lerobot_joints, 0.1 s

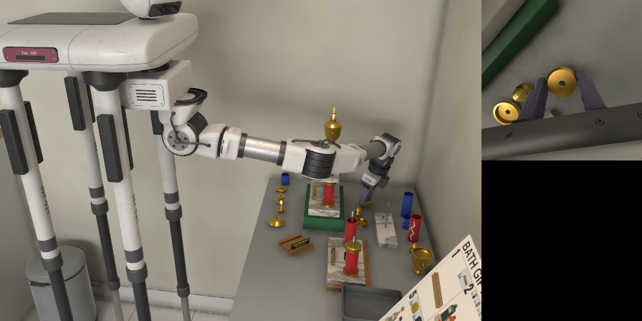R joints 3 80 -96 61 -81 81 -95, 762 325 37, -22 12 -97, 49 87 0, 41. Torso joints 667. Base. Camera 625 -1096 856, -19 88 -44, 98 20 -3
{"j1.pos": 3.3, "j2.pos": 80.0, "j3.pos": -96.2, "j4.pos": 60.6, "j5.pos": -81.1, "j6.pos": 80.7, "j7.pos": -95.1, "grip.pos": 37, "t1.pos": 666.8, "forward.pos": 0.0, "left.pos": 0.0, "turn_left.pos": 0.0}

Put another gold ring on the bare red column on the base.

{"j1.pos": 7.0, "j2.pos": 83.4, "j3.pos": -94.9, "j4.pos": 66.1, "j5.pos": -79.6, "j6.pos": 84.1, "j7.pos": -96.0, "grip.pos": 32, "t1.pos": 666.7, "forward.pos": -0.2, "left.pos": -0.1, "turn_left.pos": 0.0}
